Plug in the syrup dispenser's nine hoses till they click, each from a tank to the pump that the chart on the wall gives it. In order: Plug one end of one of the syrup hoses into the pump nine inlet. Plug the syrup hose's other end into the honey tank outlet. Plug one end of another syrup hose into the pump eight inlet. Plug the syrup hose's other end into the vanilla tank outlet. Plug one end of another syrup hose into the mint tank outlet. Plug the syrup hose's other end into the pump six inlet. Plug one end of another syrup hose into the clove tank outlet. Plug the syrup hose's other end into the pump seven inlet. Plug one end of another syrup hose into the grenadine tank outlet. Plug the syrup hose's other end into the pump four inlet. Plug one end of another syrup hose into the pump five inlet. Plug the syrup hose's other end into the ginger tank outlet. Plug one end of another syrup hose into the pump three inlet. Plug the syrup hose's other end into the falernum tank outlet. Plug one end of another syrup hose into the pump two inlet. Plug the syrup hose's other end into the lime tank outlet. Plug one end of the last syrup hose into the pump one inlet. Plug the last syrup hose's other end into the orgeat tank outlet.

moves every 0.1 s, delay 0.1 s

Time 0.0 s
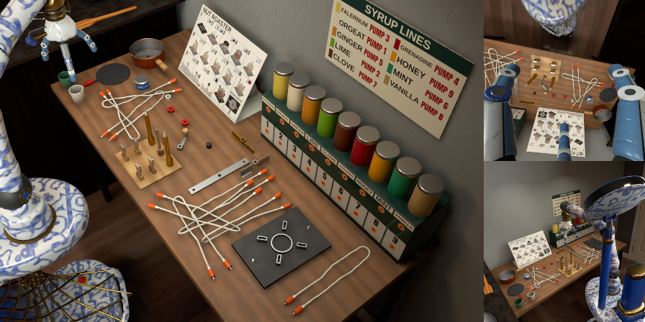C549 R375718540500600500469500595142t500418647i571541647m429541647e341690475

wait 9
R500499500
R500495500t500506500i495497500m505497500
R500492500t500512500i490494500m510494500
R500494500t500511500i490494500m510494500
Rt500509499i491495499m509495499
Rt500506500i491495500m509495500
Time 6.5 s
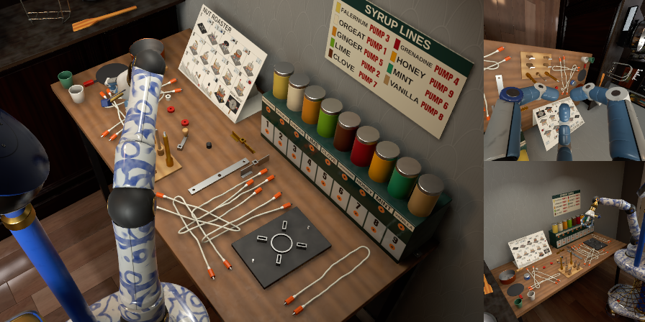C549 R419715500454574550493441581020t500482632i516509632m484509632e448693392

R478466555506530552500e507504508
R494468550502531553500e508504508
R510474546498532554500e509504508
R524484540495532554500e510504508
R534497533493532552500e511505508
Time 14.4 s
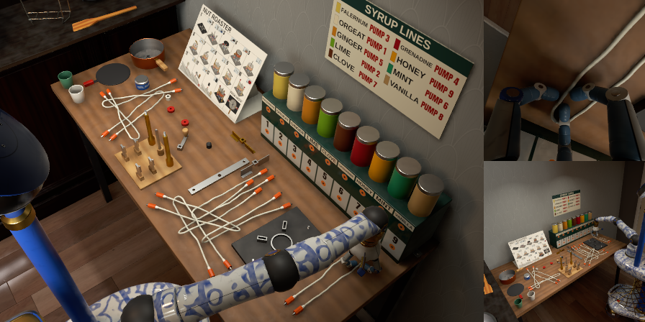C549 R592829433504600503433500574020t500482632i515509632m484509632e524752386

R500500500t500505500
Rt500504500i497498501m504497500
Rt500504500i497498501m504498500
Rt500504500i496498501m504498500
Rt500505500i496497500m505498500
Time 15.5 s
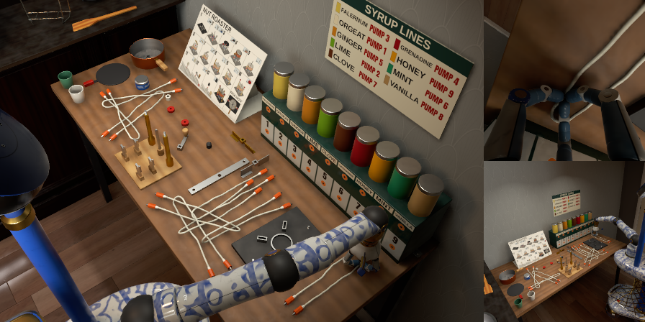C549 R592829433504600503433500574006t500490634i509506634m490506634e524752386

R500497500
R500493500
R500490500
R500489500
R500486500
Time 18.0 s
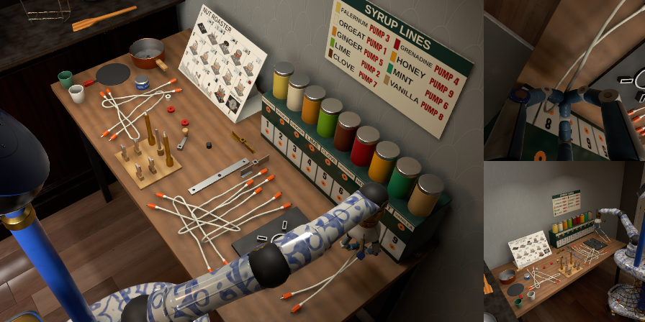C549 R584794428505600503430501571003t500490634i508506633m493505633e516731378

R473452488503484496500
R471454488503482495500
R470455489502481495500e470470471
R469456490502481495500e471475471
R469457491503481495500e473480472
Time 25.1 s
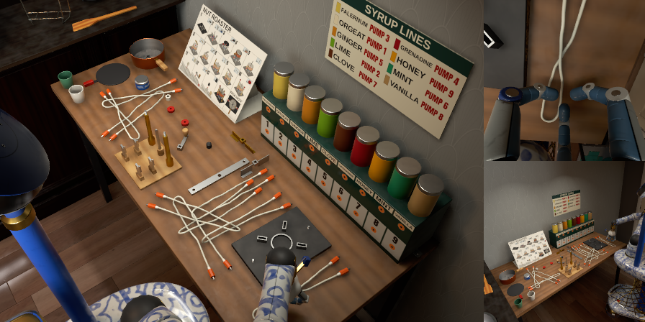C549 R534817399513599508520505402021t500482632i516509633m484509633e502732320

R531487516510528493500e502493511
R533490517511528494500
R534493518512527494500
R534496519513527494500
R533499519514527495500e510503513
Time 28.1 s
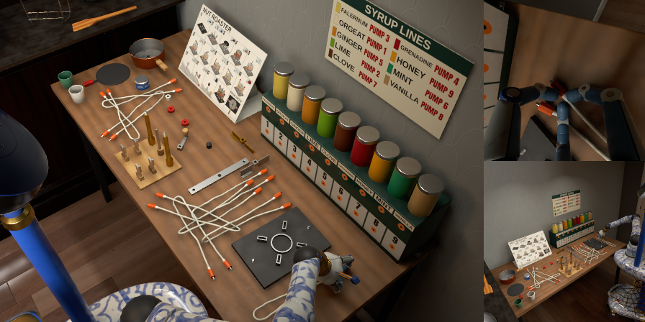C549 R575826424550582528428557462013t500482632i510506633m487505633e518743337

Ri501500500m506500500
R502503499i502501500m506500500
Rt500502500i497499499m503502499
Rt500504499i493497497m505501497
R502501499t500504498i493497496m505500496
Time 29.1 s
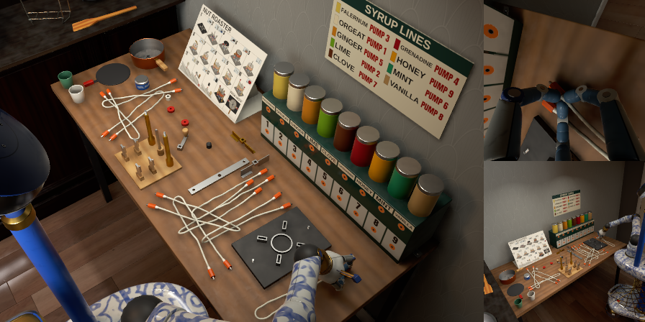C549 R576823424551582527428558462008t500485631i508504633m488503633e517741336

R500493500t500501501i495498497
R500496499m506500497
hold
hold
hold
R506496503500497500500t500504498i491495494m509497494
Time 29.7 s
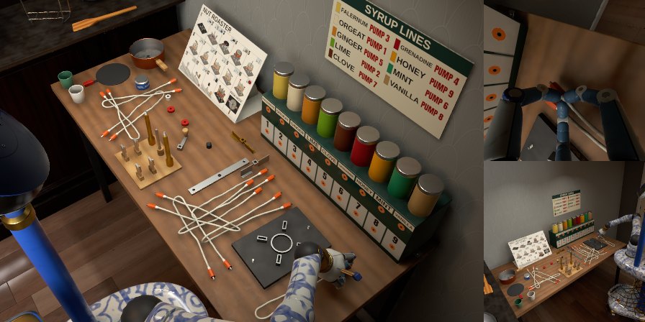C549 R576821423551582527428558462007t500485632i507504634m488504633e516740336

R514492505500495500500t500507496i487493490m514495491
R522488508500494500500t500508495i485492487m516494488
R528484511500494500500t500506496i484493487m517494488
R533483512501494499500i484493487e509512511
R535485511501495499500t500505498e510516511
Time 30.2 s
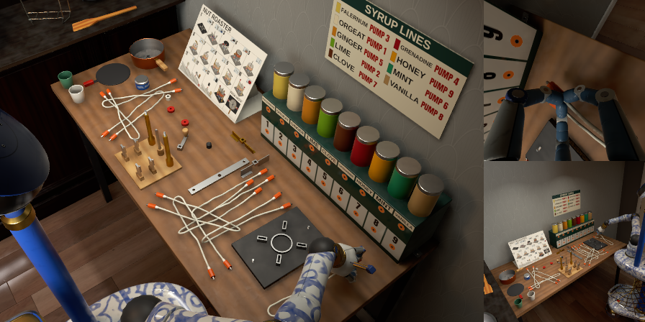C549 R585816427548582531431557455003t500490629i507501633m489501633e518741339

R535493509500496499500t500506497i482492485m518494486
R532501507500497499500t500507496i481492484m519494485
R525506505t500508496i480491483m520493484
R517508503t500508495i479491482m521493483
R508505502t500509495
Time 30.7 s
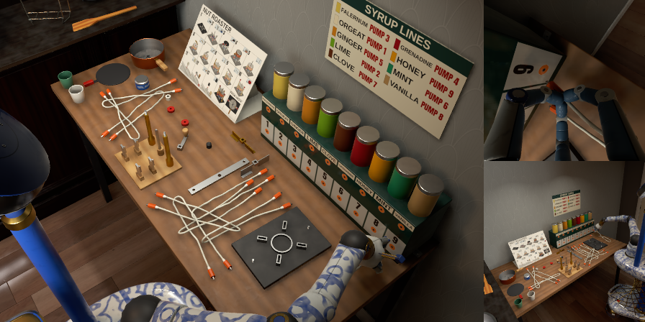C549 R602814432546582535435558451002t500491629i507501633m489501633e523750347

R502502500t500508496i480491483m520493484
Rt500506497i482493486m518495487
Ri482492486
Rm518494486
hold
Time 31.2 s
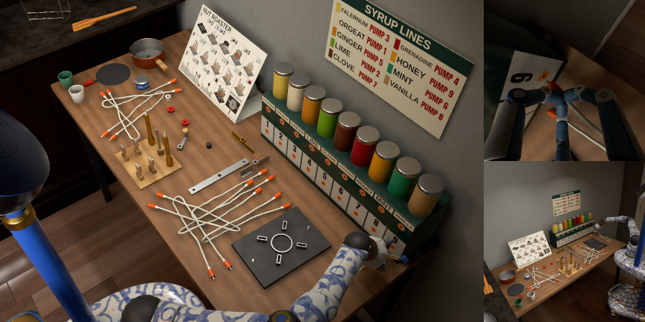C549 R605815432547581535435558451002t500491630i507501634m490501634e524751348

hold
R504499502499499501500
R508498503499498502500
R508499504
R507499504
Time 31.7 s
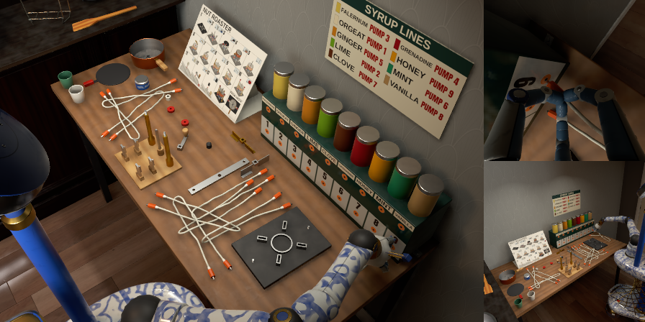C549 R607815433545582535435557450002t500491630i507501634m490501634e525753350

R507499506t500507496i481491484m519493485
R508500507t500508495i479490482m521492483
R509501508t500509494i478489480m522491481
R509501508t500509494i477487478m523489479
R507501506
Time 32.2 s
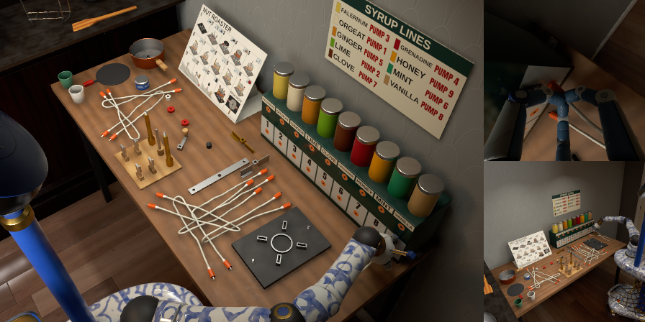C549 R609815435544583535434556450001t500494629i507504635m490504634e526755354

R505501505i476486478m524488479
R501501501
R496501497
R496501497
Rt500509494i477488480m522491481
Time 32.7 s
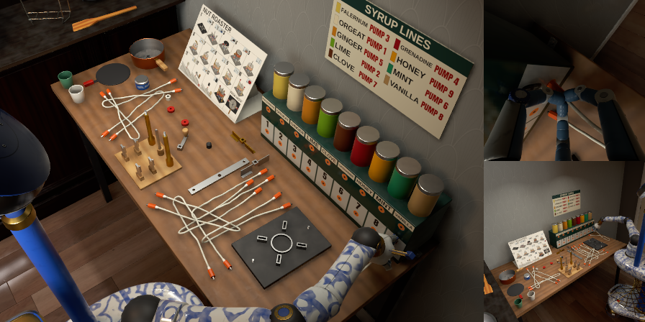C549 R609815435545582535435557450001t500492630i507502635m490502635e526754353

Rt500510493i476489478m523491479
Rt500511492i475488477m524491478
Ri476488477m523490478
Rt500506495i482492483m517494484
R498499499t500497500i497501493m504501493
Rt500491502i507507497m495506497
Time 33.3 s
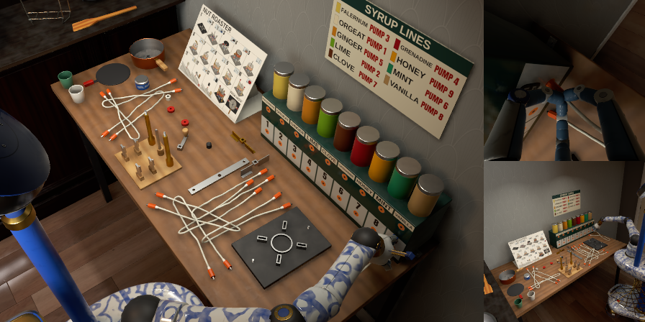C549 R608815434545582535435557450001t500491630i507501635m490501635e526754353

Rt500491502i509508498m493507498
Rt500493502i509508500m493509500
Ri504503501m497504501
hold
R500500500
hold
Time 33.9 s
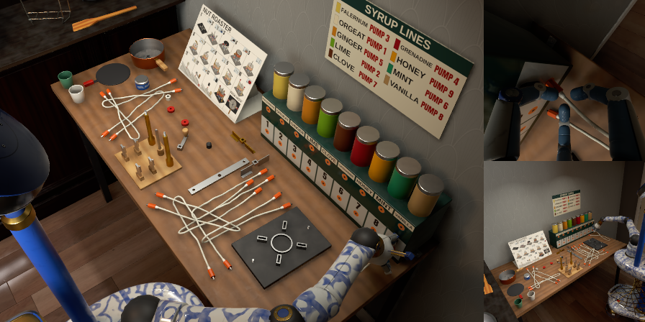C549 R608815434545582535435557450021t500481632i516509633m484509633e526754353

R499500499
R498500498
R498499498
R496492497
R494485496
R491483497499497500500
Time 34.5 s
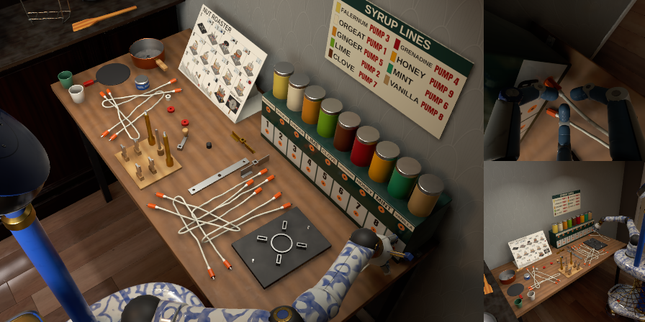C549 R607813433545582535435557450021t500481632i516509633m484509633e525752351

R489486501499493501500
R484493514500485501500
R479501527500478501500
R478509532500475501500
R480515529501474500500
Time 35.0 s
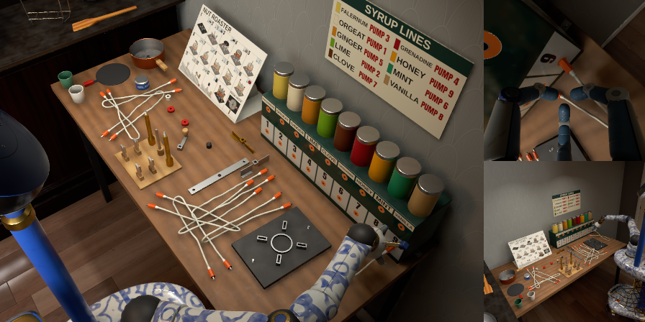C549 R597809441534583544450556434021t500481632i516509633m484509633e525754351

R488517517502481499500
R496516507502489499500
R499510501501495500500
R500503500
hold
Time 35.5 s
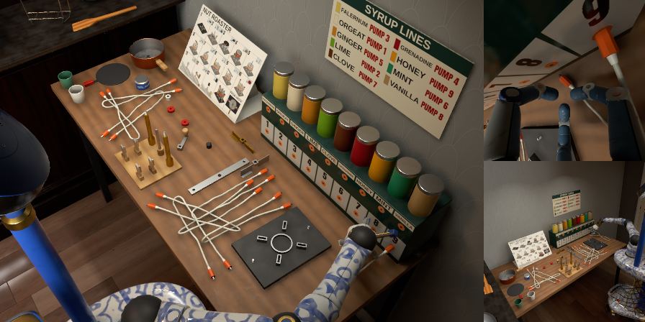C549 R593816447522582553468557424021t500481632i516509633m484509633e527762352

hold
R503507503500501500500
R505515506500502500500
R505518507500502500500e502513507
R504518505500502499500
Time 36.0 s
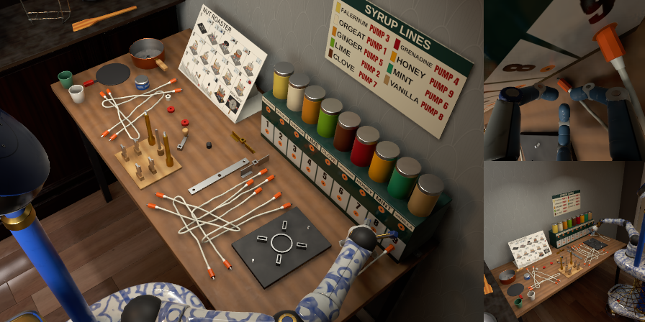C549 R594820449523582552467557425021t500481632i516509633m484509633e527763354

R502516503
R501513502
R500508501
R500503500
Rt500501500
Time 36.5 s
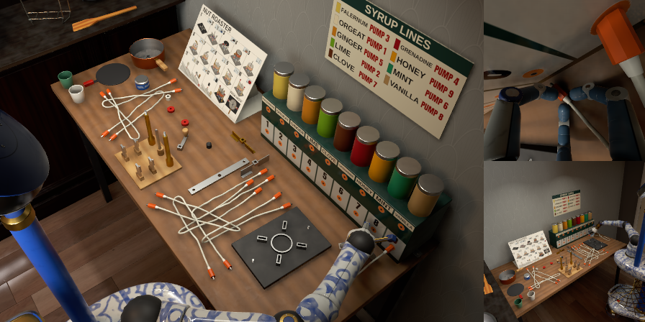C549 R595826450524582552466557425020t500481632i516509633m484508632e528768355

Rt500501500i497499500m502500500
Ri495498500m504499500
hold
Rt500500501i495498500m504498500
Rt500500501i496497500m504498500
Ri496497500m504498500
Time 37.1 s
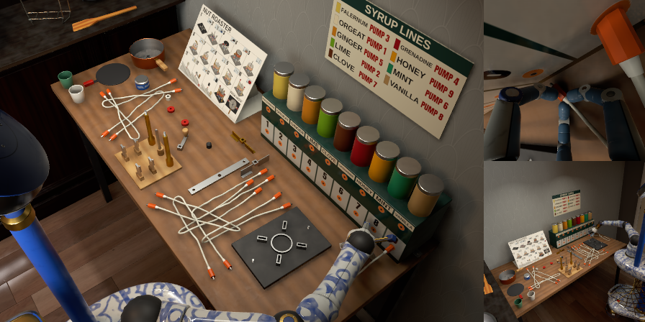C549 R595826450524582552466558426014t500481632i510506633m488506632e528768355

Rt500501500i499499499m501500500
Rt500503498i496498496m503499497
Rt500504498i495498496m504499497
R500499501
R500495501
R500491501t500503500i495497497m505498498
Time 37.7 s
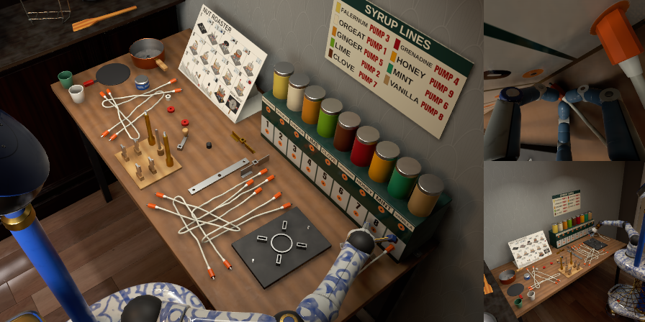C549 R595826450524582552466557425010t500484631i509505632m489505632e528768355

R500489500t500502500
R500490500i495498497
R500491500t500502500i494498497m505498497
R500494500
Rm506498497
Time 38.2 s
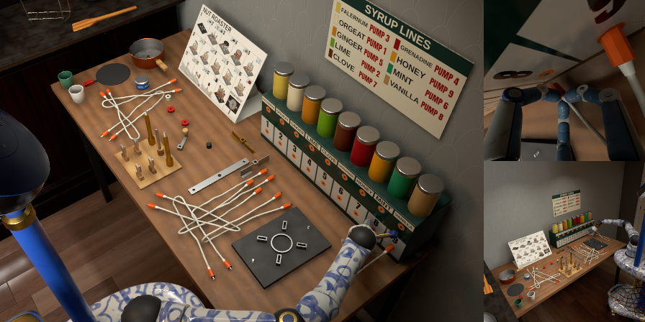C549 R595821451524582552466557425008t500485631i509504633m490505633e528765355

Rt500501500i495498498m505499498
Ri495498497
R499499500500501500500t500502499i494497496m506498496
R496491500500503501500t500505497i489495492m511495493
R492481502500506501500t500507496i486493489m514493490
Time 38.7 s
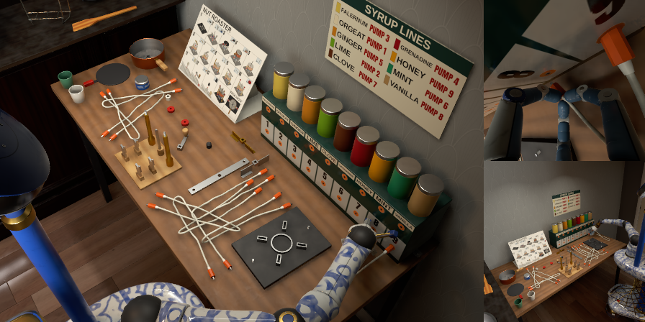C549 R595821451525582552465557426007t500486631i509504634m490505633e528765355

R486471505499510500500t500507496m514493489
R481465509499513500500t500506497i485493488m515493488
R482461513499515500500t500505498i483494487m516495488
R485460516500517501500m517494488
R488461517501519500500t500505498i482493486m517494487e490468520
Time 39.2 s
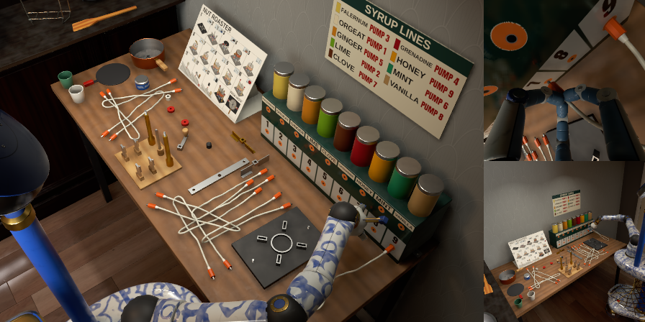C549 R586800456537582543446557437002t500492628i509502633m490502633e523744358

R490464516501518499500t500506497i481493485m518493486
R492472514501513499500t500507497i480492484m519493485
R493481510500509499500t500507496i479492483m520492484
R496491505t500508495i479491481m520492482
Rt500507496i479492483m520492484
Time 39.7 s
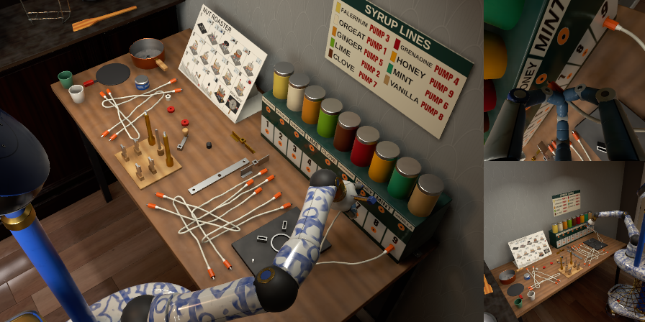C549 R582788462547581535435558451002t500492629i509502634m491502634e519734366

R500499500
hold
Rt500508495m520492483
Ri479491482
R502500501500501500500
R505500504t500506497i481493485m518493486
